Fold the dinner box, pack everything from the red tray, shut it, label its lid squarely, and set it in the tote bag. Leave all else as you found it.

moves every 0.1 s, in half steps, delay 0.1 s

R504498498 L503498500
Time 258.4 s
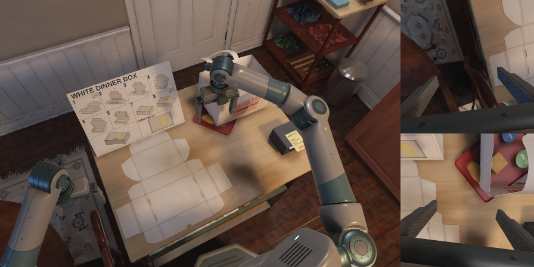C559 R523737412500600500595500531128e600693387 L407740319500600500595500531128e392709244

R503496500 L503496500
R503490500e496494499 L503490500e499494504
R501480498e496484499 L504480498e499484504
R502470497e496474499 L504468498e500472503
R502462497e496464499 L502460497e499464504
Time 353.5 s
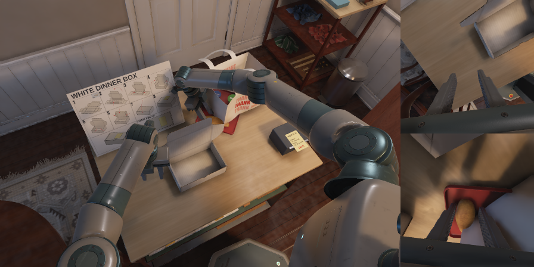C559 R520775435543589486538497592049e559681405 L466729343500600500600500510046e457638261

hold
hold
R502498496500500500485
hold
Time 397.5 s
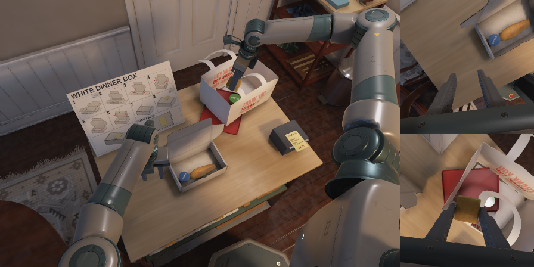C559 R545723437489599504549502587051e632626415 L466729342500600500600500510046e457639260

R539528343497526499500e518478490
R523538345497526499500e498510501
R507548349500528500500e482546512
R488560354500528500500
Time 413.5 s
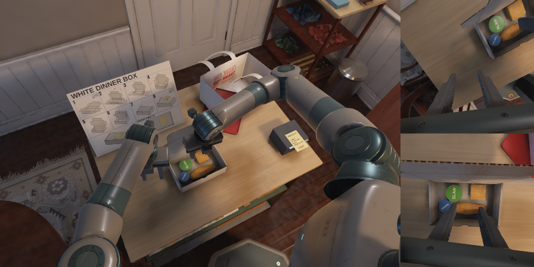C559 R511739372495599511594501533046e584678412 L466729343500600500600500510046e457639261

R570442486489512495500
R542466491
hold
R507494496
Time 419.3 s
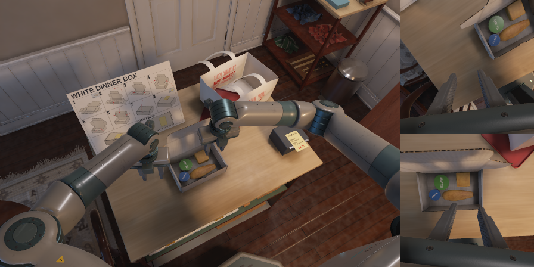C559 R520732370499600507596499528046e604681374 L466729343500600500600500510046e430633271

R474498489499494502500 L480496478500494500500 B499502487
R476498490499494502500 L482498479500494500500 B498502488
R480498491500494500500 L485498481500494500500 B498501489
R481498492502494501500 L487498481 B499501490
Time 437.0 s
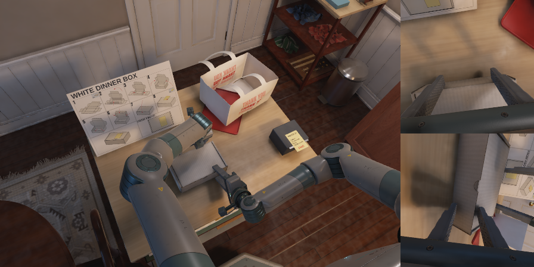C559 R525768364463558572473419552047e625710351 L499766390491598518589500546100e471658312

R536472489507500504500 L496484507498526501500
R576446481514500508500e564492509 L489468516493550502500
R618436486522500512500e603484511 L488452515491568504500
R639444499524500513476e622478508 L492446508491574504500
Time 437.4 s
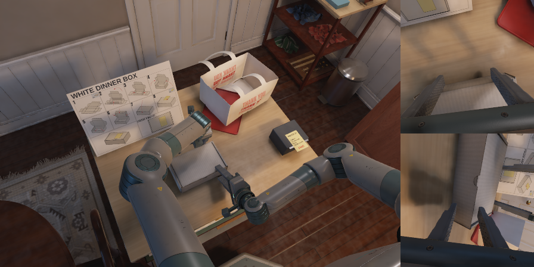C559 R535761362461552576476415547046e633709352 L498763393493598517597502525100e471656313

R653464510526502511500e637476500 L496446499491576504500
R654478513526502511500e639472492 L496448493489576503460
R656490513526502511500e639468486 L494452484489576503460
R656496513525500513500e634464480 L490456477489576503460
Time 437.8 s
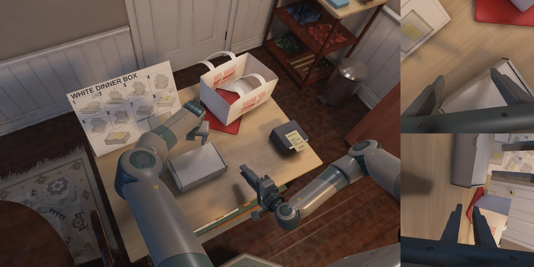C559 R561757364458538582483408534022e657704351 L497754392498599513598504480062e468650312

R656498513524500513500e629460477 L487464463489576503460
R654498513524500513500e619458472 L487468457489574503460
R654496513524500511500e610456470 L486472453489574503477
R654498513526500511500e598456469 L485474450489574503500
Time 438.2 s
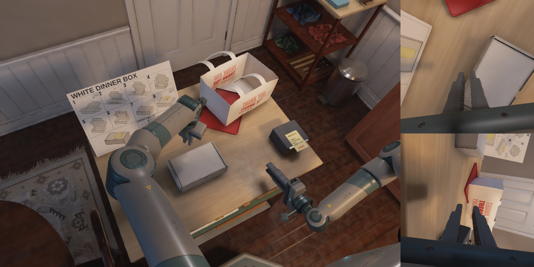C559 R584757367456526586489403523022e678697347 L495749387500600507583504444000e463647310

R653500515526502511500e587458470 L485474450489576503500
R648502526525502513500e572462472 L485474450489572503500
R635508551524502513500e553466481 L489482464493552502500
R615514573522500510500e531476492
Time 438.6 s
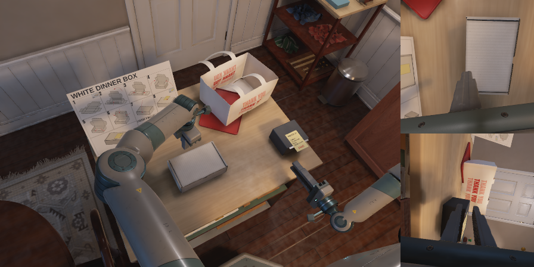C559 R610757371455509589496400509022e692690342 L493745379500600501552501414000e459643307

R576512562517500507500
hold
hold
L499498496
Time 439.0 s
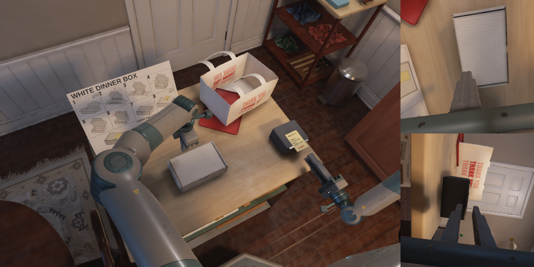C559 R622760381454500589500400500022e694689342 L492744378500600500545500411000e458643307

hold
hold
hold
hold
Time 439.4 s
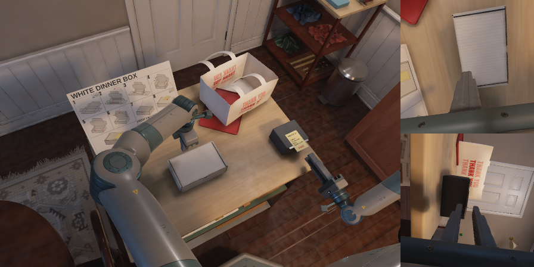C559 R622759380455500589500400500022e694689341 L492744378500600500545500411000e458643307

R497496497
hold
R497496497
hold
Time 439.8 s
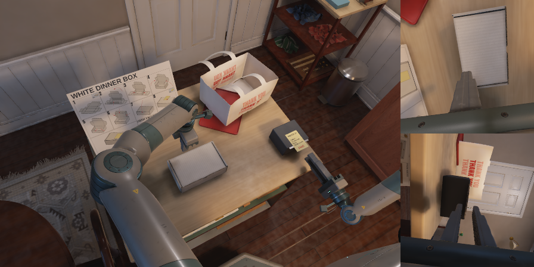C559 R622759380455500589500400500022e694689342 L492744378500600500545500411000e458643307

hold
R486498521
R476496543
R468496556
R474498551
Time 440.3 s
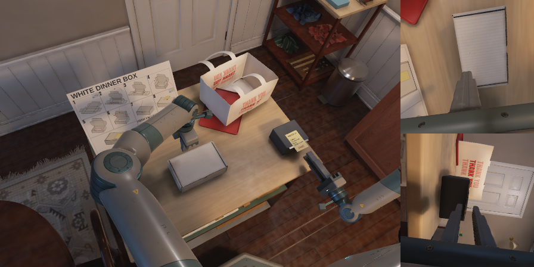C559 R619759386455499589500400500022e692688343 L492744378500600500545500411000e458643307

R480498536
R487498524
hold
R497498503500502500478
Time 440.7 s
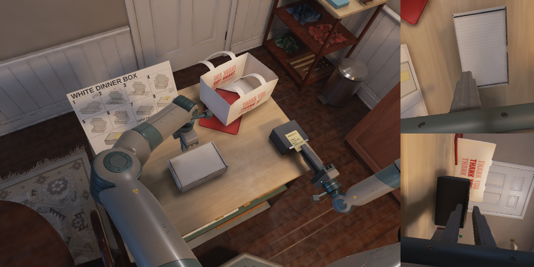C559 R616759391455500589500400500022e691688345 L492744378500600500545500411000e458643307

hold
hold
hold
R499498498498500499500
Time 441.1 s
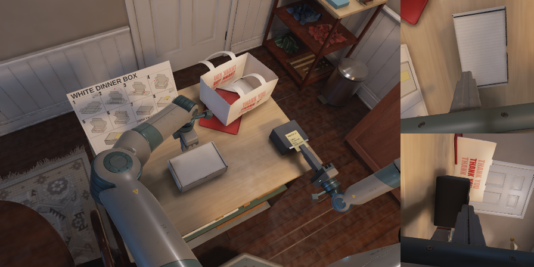C559 R616759392455499590500400499000e691689345 L492744378500600500545500411000e458643307

R501494496495500496500e504484509
R501488496489500495500
R502480492486500492500
R503474488484500491500
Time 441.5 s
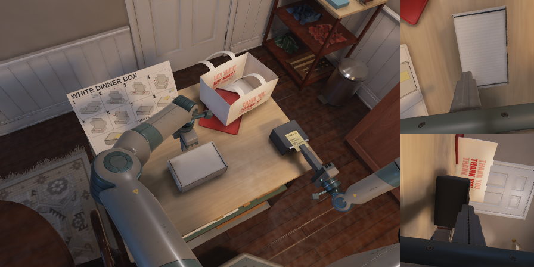C559 R616758392455505589498400505000e692685346 L492744378500600500545500411000e458643307

R507466481482500491500
R509458475482500491500
R512446472480500490500
R502436471482498491500
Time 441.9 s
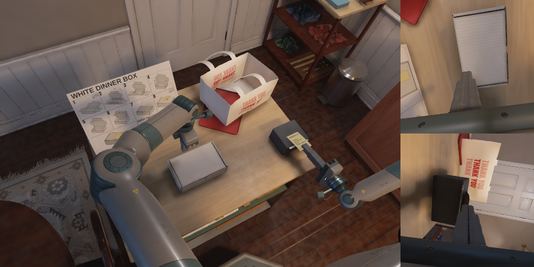C559 R618752388456518588492402516000e700675346 L493744378500600500545500411000e458643307

R458450472487498494500e508470510
R406472472e457524528
R367494472e416566541
R352500474500500500500e398582541
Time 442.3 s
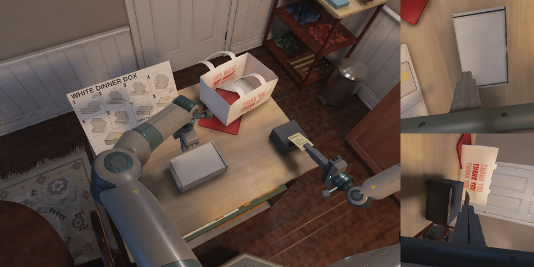C559 R606746384456524587489403522000e696675349 L493744378500600500545500411000e458643307

R350502474e388584538
R352502472e381580532
R353502470e377576527
R353502470e372572521
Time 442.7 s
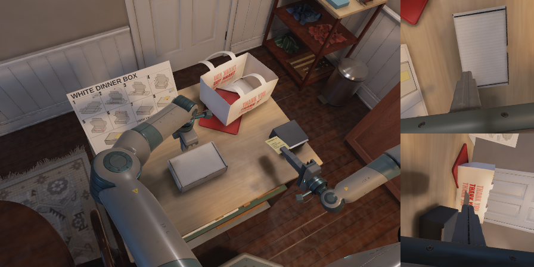C559 R584747380456524587489403522000e677689354 L492744378500600500545500411000e458643307

R352502472498500499500e367566516
R350502472e365560509
R350502472e362554504
R352502472e362548498
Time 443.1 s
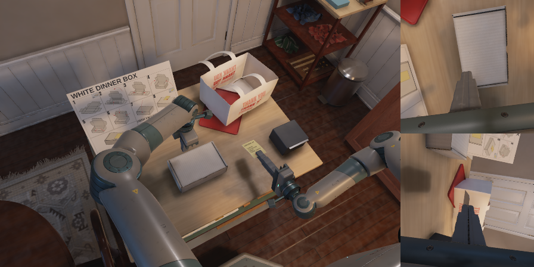C559 R556748375457525587489403523000e654701355 L492744378500600500545500411000e459643307

R352502472e361542491
R352502472e363534486
R352502472498498499500e362528481
R356502471e368522476
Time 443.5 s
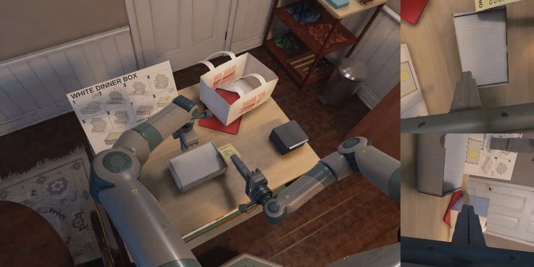C559 R534748371457525587489403522000e630708353 L492744378500600500545500411000e458643307

R380502476e390516476
R410500480e416510479
R449500488
hold
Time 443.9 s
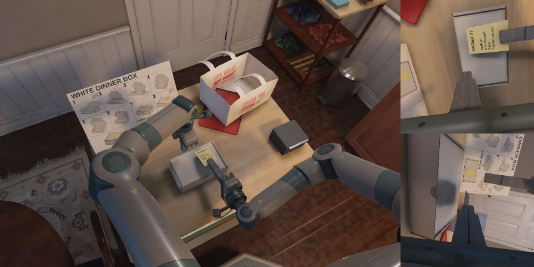C559 R513749367456526586489403523000e614710349 L492744378500600500545500411000e458643307

hold
hold
hold
hold
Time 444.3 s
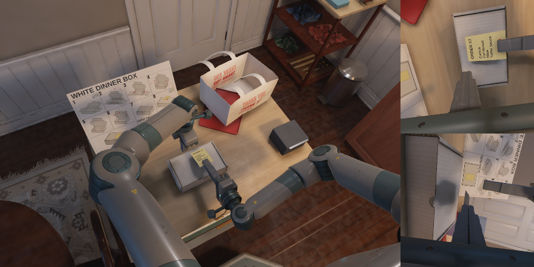C559 R512749367456526586489403523000e614710349 L492744378500600500545500411000e458643307

hold
hold
R502498499
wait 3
R502518501 L535518501
R501536502 L567540506
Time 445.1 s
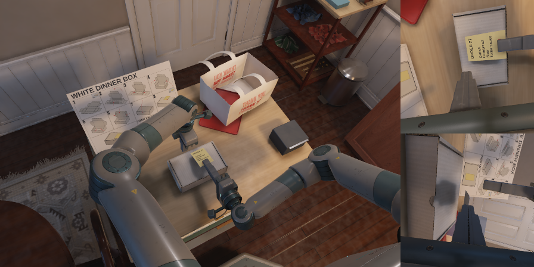C559 R513749368456526586489403523000e614710349 L493745378500600500546500411000e459643307

R502548501 L585568507e568550539
R502544499 L577580506
R503528497 L549574503500500500500
L525558499
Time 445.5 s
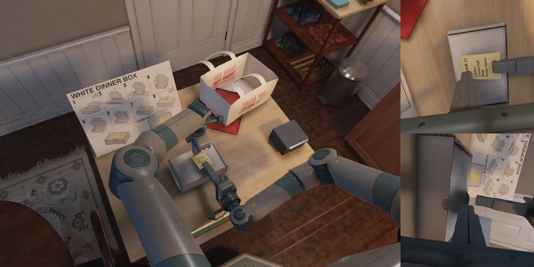C559 R513757368456526586489403523000e614713346 L506757380500600500545500411000e469652313

L505536497
R501498496501500498514 L501522496
R501498498501500498512
hold
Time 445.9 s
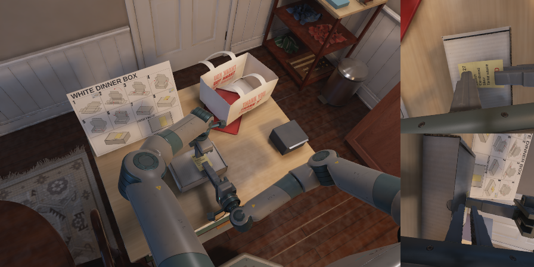C559 R513758367456526586488403523013e614713345 L506762379500600500546500411000e471655313

L501504498
R504498495
R514490473
R529482448e510510492
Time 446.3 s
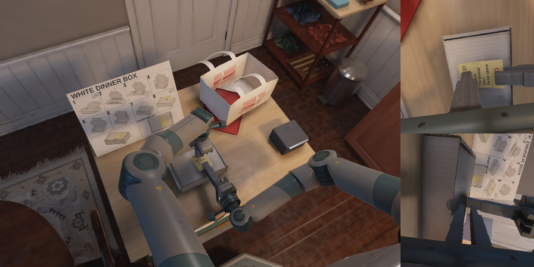C559 R513757366456526586488403523012e614713345 L506762379500600500546500411000e471655313

R552470425e524512490
R573460416e538512492 L501504496500500500514
R597452433e573516491 L505504489500500500509
R609448457e604520483 L509504482500500500515
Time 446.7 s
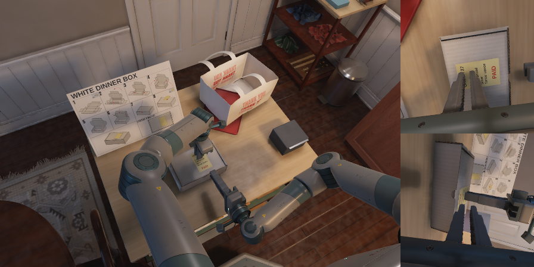C559 R524752354456526586488404523012e621715344 L507762379500600500546500411013e471655313

R586460482e592516483 L511504474
L514504471498500499535
L512504472
R500496500 L510504472498500499515
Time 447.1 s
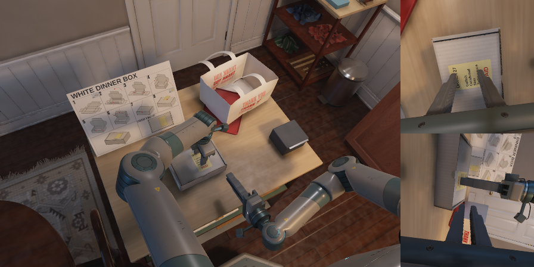C559 R535747352456526586488404523012e633717342 L509762376500600501546501411045e469655312

L509504474
L509504475498500499506
hold
hold
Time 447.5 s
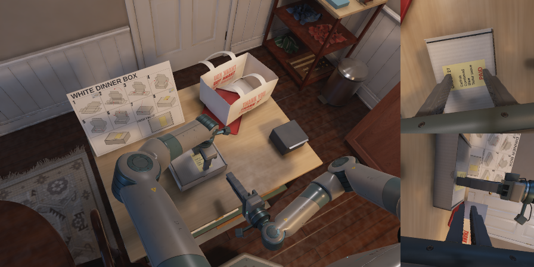C559 R535747352456526586488403523012e633717342 L510762373499600501546501411067e467654311

hold
R485500500476502487538 L484466475501500502483e472468488
R469500500451502474500 L460436456505500504500e439438471
R455496498431502465500 L425428432511502507500e408426448
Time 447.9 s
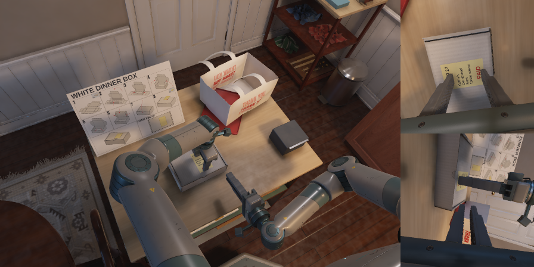C559 R532747353460543581480410538051e631716343 L507756369498600503546504411050e463649309

R450496493426500461500 L400450411511500507500e394440425
R453496491426500459500 L386472394511500507500e388458407
R453496489426500461500 L380480391511500507500e393466398
R453496489426502461500 L381482391512500508500e395472384
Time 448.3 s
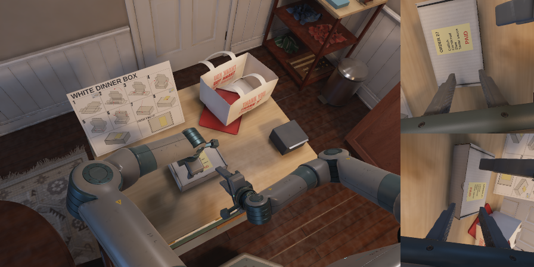C559 R524747352476581554462441571050e618711349 L487751352493599511545513412050e445640295

R448496484429502464500 L382484391512500509500e404474381
R420496466449500474500 L383484389512500509500e409480370
R388494447 L385484390511500507500e417496357
R364494430491500495500 L384482392511500507500e421508340
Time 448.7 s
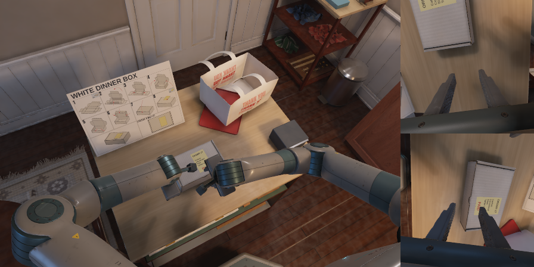C559 R512747348489595530456468584050e598706348 L470749336489598518544521413050e428637272

R355494425 L383484389511500507500e433508335
R355496423 L382484391512500509500e445510328
R364496430 L389484399512500509500e458510327
R406496450 L424488430e476512375
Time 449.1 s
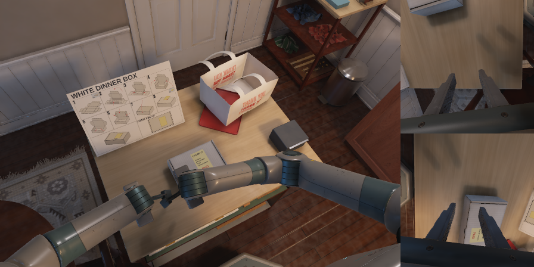C559 R487746335490595529456470585050e574701337 L449746318485596524543529414050e418638242

R453498475 L462494463
hold
hold
hold
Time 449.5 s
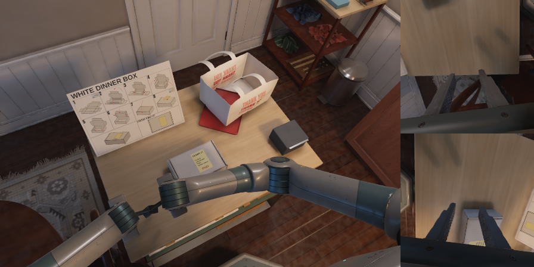C559 R481746332490595529456469585050e569699334 L445746313483595526542530415050e417639234

hold
B501498500
B503490500
L504496499 B507478500
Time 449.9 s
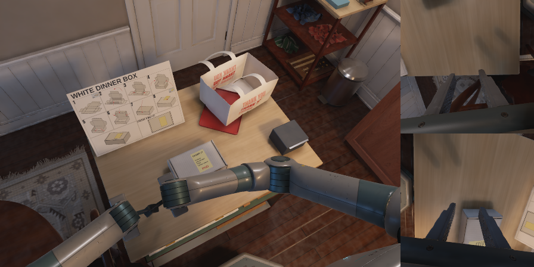C559 R482746333489595530456469584050e570699335 L445746314484595526543531415050e418639235

B511466500
B514456499
B516448499
B518442500
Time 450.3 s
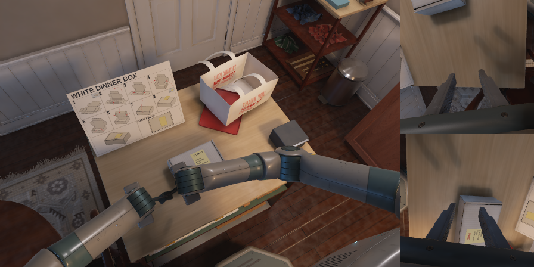C559 R498746348489595529457469585050e584699348 L461746330483595525542530415050e431639248

B520438500
B521436500
B521436499
B520438499
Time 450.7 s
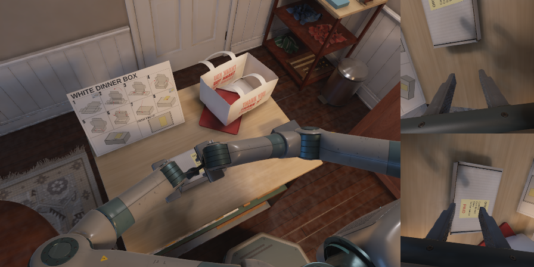C559 R515746365489595529456469584050e603699367 L478746346483595526542530415050e450639267

L502498499 B518442499
B516449500
B513457500
B510468500
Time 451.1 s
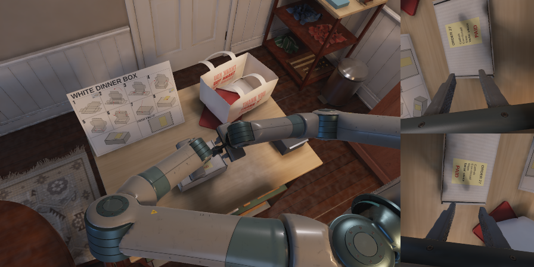C559 R532746382489595529457469585050e619699383 L495746363483595525542530415050e467639283

B507479500
B503491500
hold
hold
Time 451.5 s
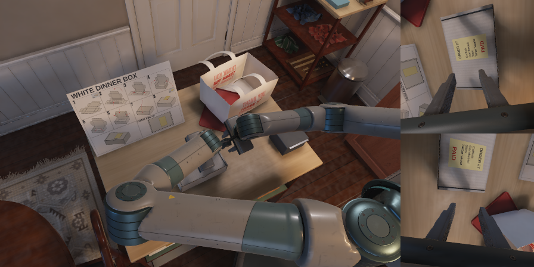C559 R535746386489595529457469585050e623699387 L499746367483595525542530415050e471639287

hold
hold
hold
hold
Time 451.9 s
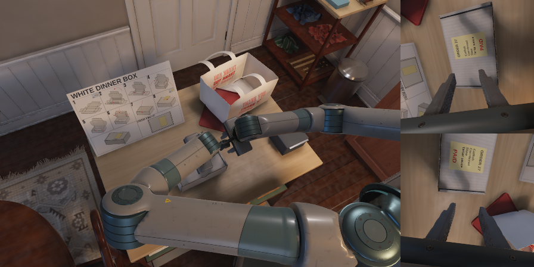C559 R535746386489595529457469585050e623699387 L499746367483595526542530415050e471639287

hold
hold
R502498499
R504506499e498508499 L502506499e501510504
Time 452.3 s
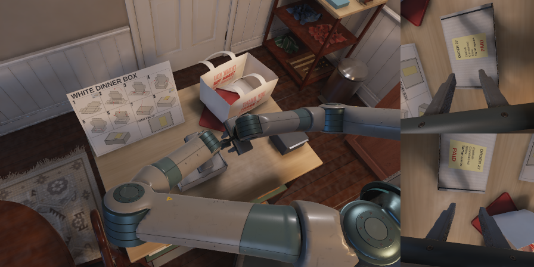C559 R535746385489595529457469584050e623699387 L498746366483595526542530415050e471639287

R504522501e498522499 L504522501e501524504
R504538499e496538499 L504536501e501540504
R502542501e496542499 L504540499e499544502
R502530499e496532499 L502530499e500536500
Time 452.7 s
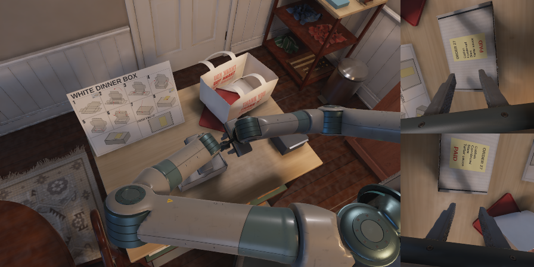C559 R535752386489595529457469585050e623705387 L499751367483595525542530415050e471644288

hold
R502502499
hold
hold
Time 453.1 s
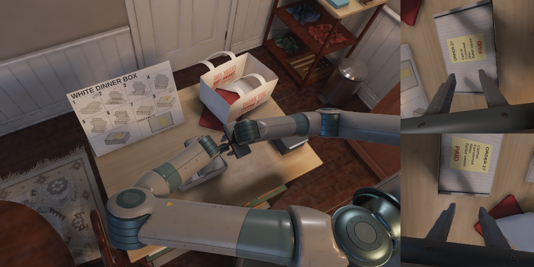C559 R535753385489595529457469585050e623707387 L499753367483595526542530415050e471646287

hold
hold
R502514501 L471504484
R502528501 L439508471
R501540502500498500500 L414512458500498500500
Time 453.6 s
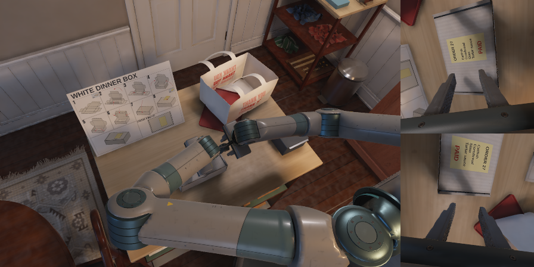C559 R535756386489595529457469585050e624707387 L495754365483595525542530415050e470646284

R499542502 L410514457
R499544504 L416524459
R501544504 L426538466501498502500e500506469
R501544504499498502500 L450562476
